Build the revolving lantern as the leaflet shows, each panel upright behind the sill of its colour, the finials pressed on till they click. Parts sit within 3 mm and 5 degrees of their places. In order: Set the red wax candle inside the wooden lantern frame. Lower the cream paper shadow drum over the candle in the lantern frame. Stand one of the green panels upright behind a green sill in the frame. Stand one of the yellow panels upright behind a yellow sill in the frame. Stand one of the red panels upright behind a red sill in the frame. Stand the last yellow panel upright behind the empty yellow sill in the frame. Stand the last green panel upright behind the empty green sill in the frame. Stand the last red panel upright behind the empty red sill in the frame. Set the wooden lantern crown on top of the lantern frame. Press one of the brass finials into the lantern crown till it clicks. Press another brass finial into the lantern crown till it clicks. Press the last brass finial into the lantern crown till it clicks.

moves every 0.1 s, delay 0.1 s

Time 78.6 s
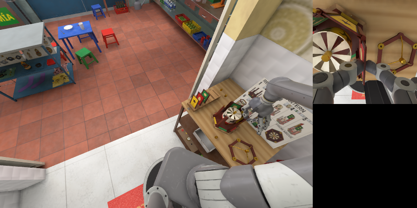C559 R643684335506599490549489414000t500487675i530595677m500508678r470599675e622561257

R499517499
R499512499
hold
R499501499
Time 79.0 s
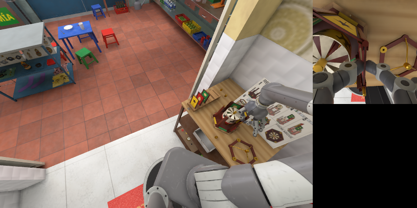C559 R643690335506599490549488414000t500487675i530595677m500508678r470599675e623564259

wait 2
R499500498t500505498m500493497
R499498498t500501500m500499500
R500493498t500498500m500502500
R500487499500499500500t500497500m500503500
